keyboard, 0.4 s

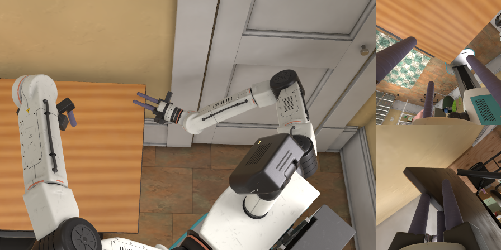R -91 1554 908, -92 -2 38, 1 100 7, 27. L -299 1177 552, 0 100 -1, 71 0 70, 116. Camera 2240, 6 89 46, 100 -7 0

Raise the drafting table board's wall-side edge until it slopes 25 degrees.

R> d2 r61 s14 i8 x27 L> d1 s1
